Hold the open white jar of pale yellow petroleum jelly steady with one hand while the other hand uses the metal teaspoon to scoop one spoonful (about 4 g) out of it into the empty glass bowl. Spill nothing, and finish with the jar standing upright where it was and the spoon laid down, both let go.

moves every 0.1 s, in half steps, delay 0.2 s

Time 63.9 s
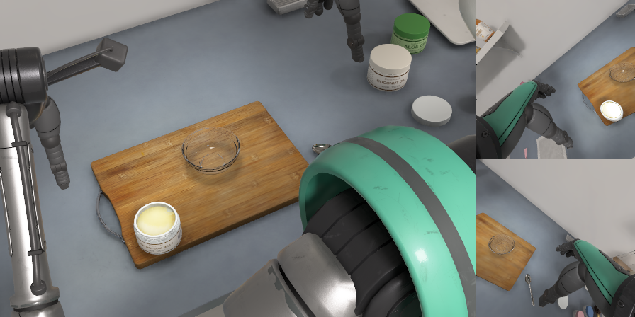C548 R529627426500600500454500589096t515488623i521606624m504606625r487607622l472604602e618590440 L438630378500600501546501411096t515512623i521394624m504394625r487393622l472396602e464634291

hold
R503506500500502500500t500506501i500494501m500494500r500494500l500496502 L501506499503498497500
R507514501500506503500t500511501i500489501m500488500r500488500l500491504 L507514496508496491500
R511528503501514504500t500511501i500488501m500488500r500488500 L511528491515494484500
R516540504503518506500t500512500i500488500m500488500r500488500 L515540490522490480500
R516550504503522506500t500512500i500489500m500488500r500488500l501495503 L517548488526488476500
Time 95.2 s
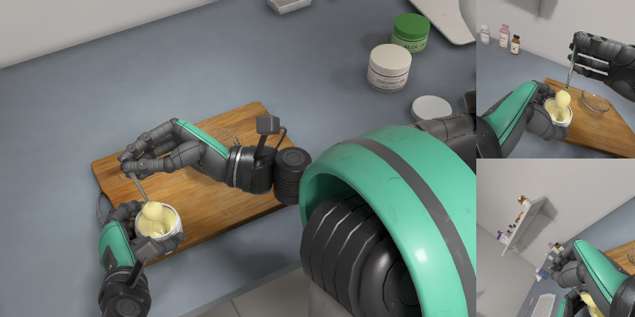C548 R458649386408503460460493591000t515539624i520551625m504550625r488547622l472549609e591652410 L462685388547550573580512441065t515495624i521415625m504414626r488417622l473418609e520665281

hold
hold
hold
hold
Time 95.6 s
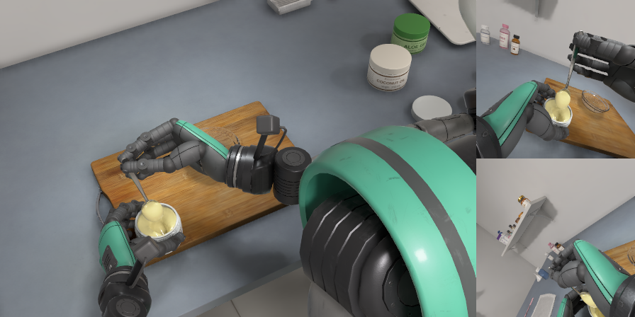C548 R458649386408503460460493591000t515539624i520551625m504550625r488547622l472549609e591652410 L462685388547550573580513441065t515495624i521415625m504414626r488417622l473418609e520665281

R503504494506500500500
R505512486514500500500
R507522476521502498500
R508526472527502498500
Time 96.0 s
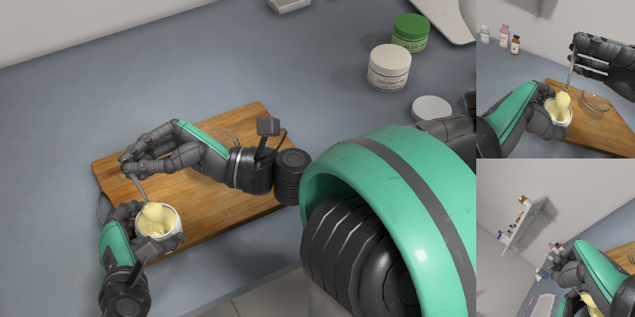C548 R458650386408504460460491591000t515539624i520551625m504550625r488547622l472549609e591652410 L462685388547550573580512441065t515495624i521415625m504414626r488417622l473418609e520665281

R507528470527502498500e504520476
R505528474525502500500e502520475
R504524476523502500500
R503520480518502501500
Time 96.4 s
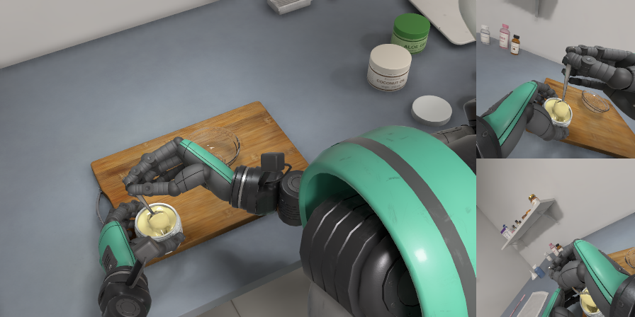C548 R459655380408512463461475589000t515539624i520551625m504550625r488547622l472549609e591654407 L462685388547550573580512441065t515495624i521415625m504414626r488417622l473418609e520665281

R504514482511500500500
R505510486e507514484
R507504490e511518483
R506502494e510516484
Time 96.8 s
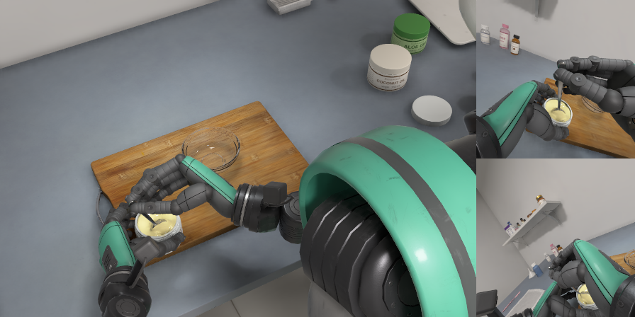C548 R460659377408516465462466586000t515539624i520551625m504550625r488547622l472549609e591657404 L462685388547550573580512441065t515495624i521415625m504414626r488417622l473418609e520665281

R503500497
hold
Rt502520492r500499499
hold
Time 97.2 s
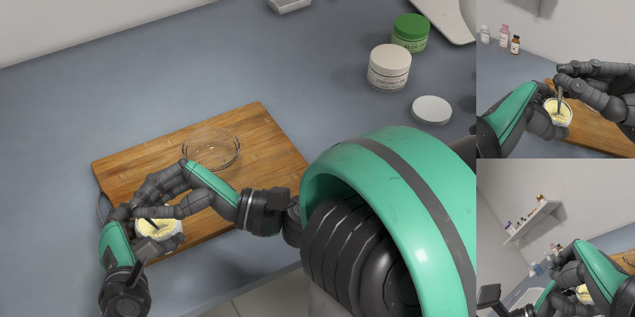C548 R461660376408516465462466586000t515539624i520552625m504550625r488547622l472549609e593659402 L462685388547550573580512441065t515495624i521415625m504414626r488417622l473418609e520665281

hold
hold
hold
hold
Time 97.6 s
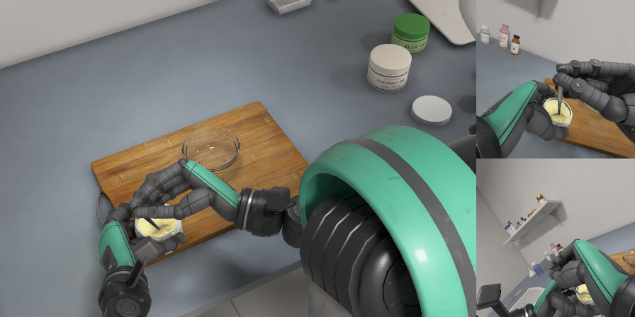C548 R461660376408516465462466586000t515539624i520552625m504550625r487547622l472549609e593659402 L462685388547550573580513441065t515495624i521415625m504414626r488417622l473418609e520665281

hold
hold
hold
hold
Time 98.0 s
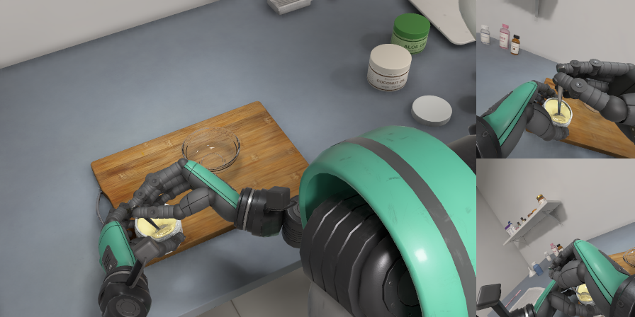C548 R461660376408516465462466586000t515539624i520552625m504550625r487547621l472549609e593659402 L462685388547550573580512441065t515495624i521415625m504414626r488417622l473418609e520665281

hold
hold
hold
hold
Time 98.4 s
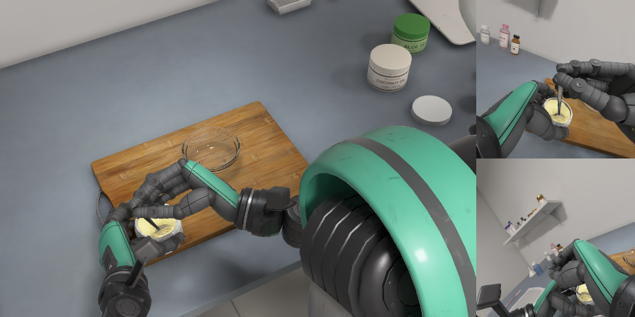C548 R461660376408516465462466586000t515539624i520552625m504550625r487547621l472549609e593659402 L462685388547550573580512441065t515495624i521415625m504414626r488417622l473418609e520665281

hold
hold
hold
hold
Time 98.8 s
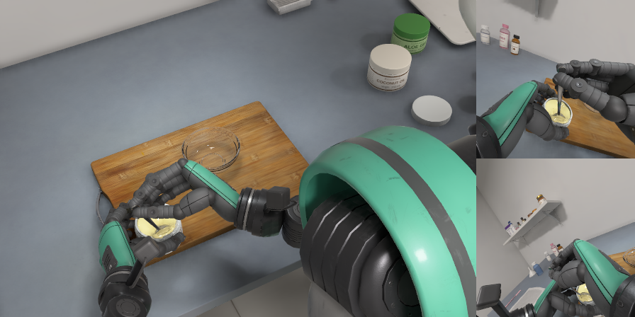C548 R461660376408516465462466586000t515539624i520552625m504550625r487547621l472549609e593659402 L462685388547550573580512441065t515495624i521415625m504414626r488417622l473418609e520665281

hold
hold
hold
hold
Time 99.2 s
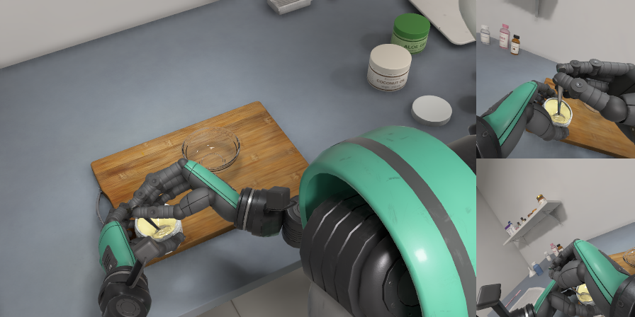C548 R461660376408516465462466586000t515539624i520552625m504550625r487546621l472549609e593659402 L462685388547550573580512441065t515495624i521415625m504414626r488417622l473418609e520665281

hold
hold
hold
hold
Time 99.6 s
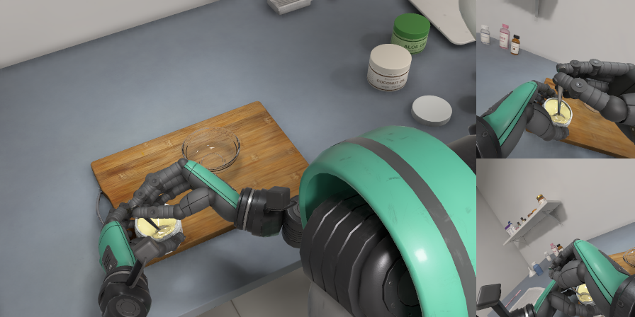C548 R461660376408516465462466586000t515539624i520552625m504550625r487546621l472549609e593659402 L462685388547550573580512441065t515495624i521415625m504414626r488417622l473418609e520665281

hold
hold
hold
hold
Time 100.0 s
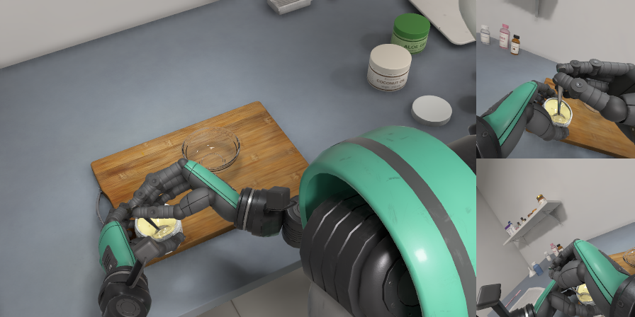C548 R461660376408516465462466586000t515539624i520552625m504550625r487546621l472549609e593659402 L462685388547550573580512441065t515495624i521415625m504414626r488417622l473418609e520665281

Rm500495497r500501500
hold
hold
Rt501519492m501496498r501497499
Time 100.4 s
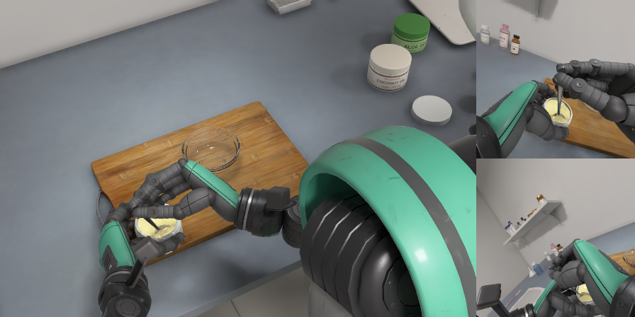C548 R461660376408516465462466586000t515539624i520552625m503550625r487547621l472549609e593659402 L462685388547550573580512441065t515495624i521415625m504414626r488417622l473418609e520665281

hold
hold
hold
hold
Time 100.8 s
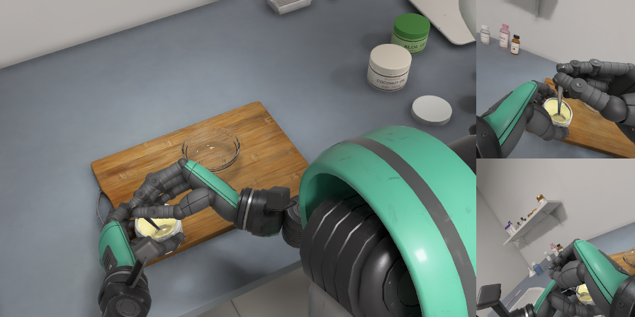C548 R461660376408516465462466586000t515539624i520552625m503550625r488546621l472549609e593659402 L462685388547550573580512441065t515495624i521415625m504414626r488417622l473418609e520665281

hold
hold
hold
hold
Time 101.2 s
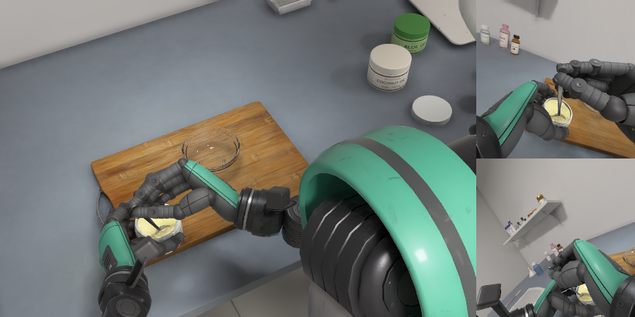C548 R461660376408516465462466586000t515539624i520552625m504550625r488546621l472549609e593659402 L462685388547550573580512441065t515495624i521415625m504414626r488417622l473418609e520665281

hold
hold
hold
hold
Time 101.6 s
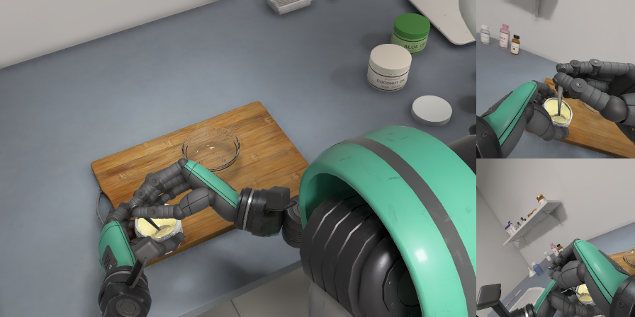C548 R461660376408516465462466586000t515539624i520552625m504550625r488546621l472549609e593659402 L462685388547550573580512441065t515495624i521415625m504414626r488417622l473418609e520665281

hold
hold
hold
hold
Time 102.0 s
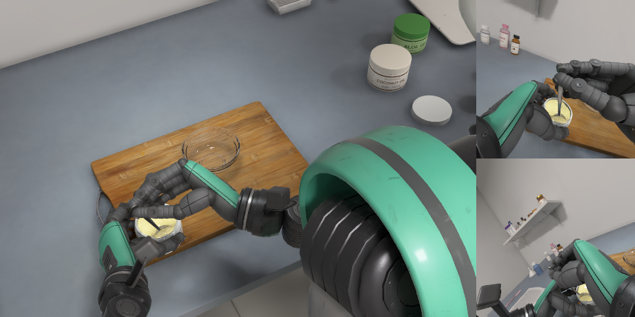C548 R461660376408516465462466586000t515539624i520552625m504550625r488546621l472549609e593659402 L462685388547550573580512441065t515495624i521415625m504414626r488417622l473418609e520665281

hold
hold
hold
hold
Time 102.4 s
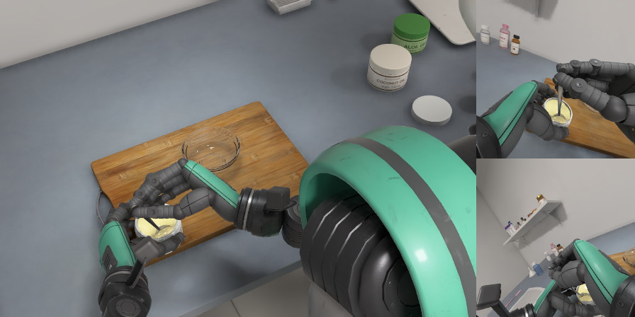C548 R461660376408516465462466586000t515539624i520552625m504550625r488546621l472549609e593659402 L462685388547550573580512441065t515495624i521415625m504414626r488417622l473418609e520665281

hold
hold
hold
hold
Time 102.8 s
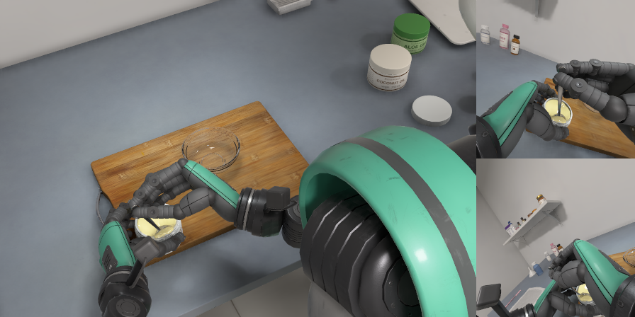C548 R461660376408516465462466586000t515539624i520552625m504550625r488546621l472549609e593659402 L462685388547550573580512441065t515495624i521415625m504414626r488417622l473418609e520665281

hold
hold
hold
hold
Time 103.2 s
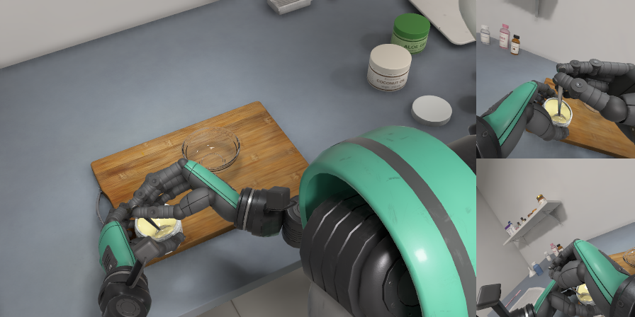C548 R461660376408516465462466586000t515539624i520552625m504550625r488546621l472549609e593659402 L462685388547550573580512441065t515495624i521415625m504414626r488417622l473418609e520665281

hold
hold
hold
hold
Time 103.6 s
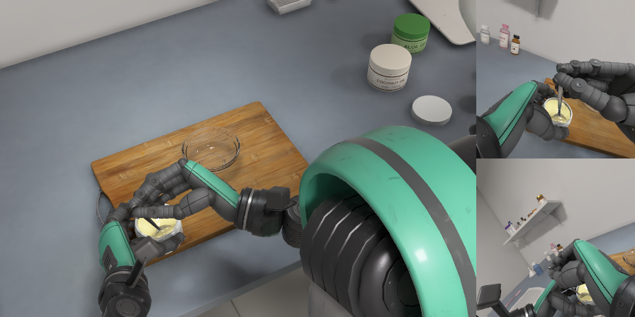C548 R461660376408516465462466586000t515539624i520552625m504550625r488546621l472549609e593659402 L462685388547550573580512441065t515495624i521415625m504414626r488417622l473418609e520665281

hold
hold
hold
hold
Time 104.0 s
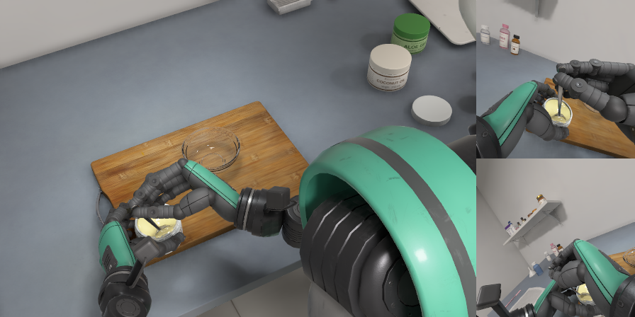C548 R461660376408516465462466586000t515539624i520552625m504550625r488546621l472549609e593659402 L462685388547550573580512441065t515495624i521415625m504414626r488417622l473418609e520665281

hold
hold
hold
hold
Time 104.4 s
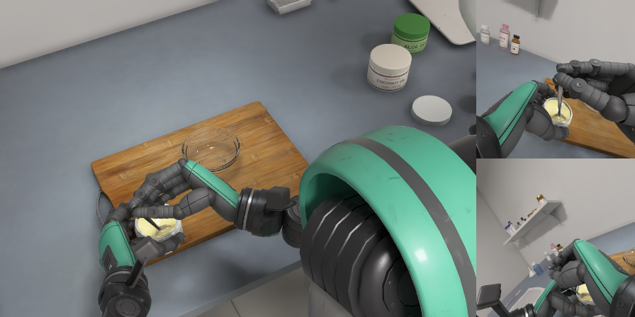C548 R461660376408516465462466586000t515539624i520552625m504550625r488546621l472549609e593659402 L462685388547550573580512441065t515495624i521415625m504414626r488417622l473418609e520665281

hold
hold
hold
hold
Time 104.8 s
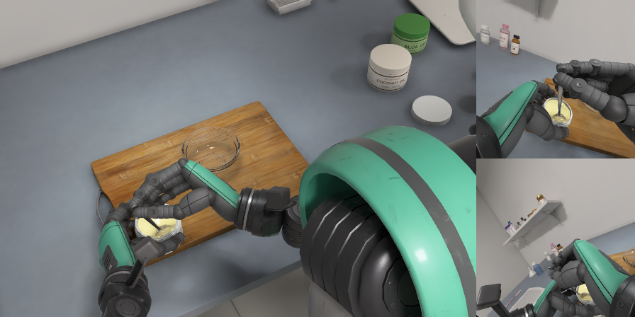C548 R461660376408516465462466586000t515539624i520552625m504550625r488546621l472549609e593659402 L462685388547550573580512441065t515495624i521415625m504414626r488417622l473418609e520665281

hold
hold
hold
hold
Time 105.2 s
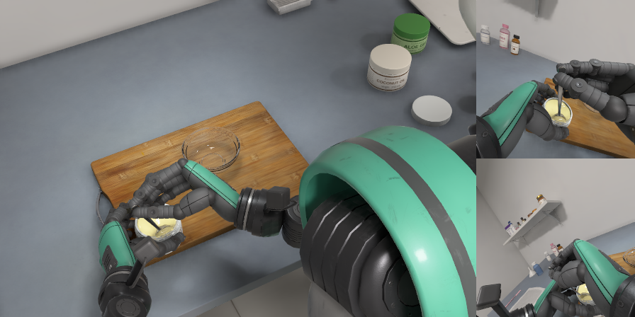C548 R461660376408516465462466586000t515539624i520552625m504550625r488546621l472549609e593659402 L462685388547550573580512441065t515495624i521415625m504414626r488417622l473418609e520665281

hold
hold
hold
hold
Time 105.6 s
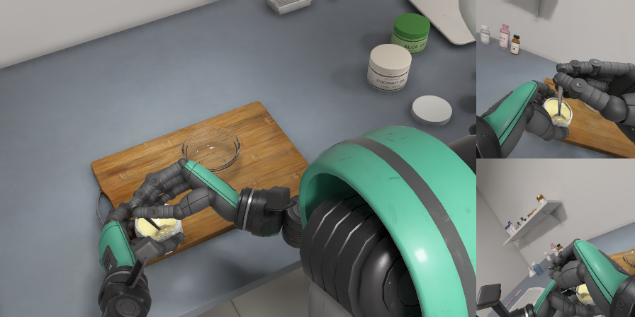C548 R461660376408516465462466586000t515539624i520552625m504550625r488546621l472549609e593659402 L462685388547550573580512441065t515495624i521415625m504414626r488417622l473418609e520665281

hold
hold
hold
Rr500499499
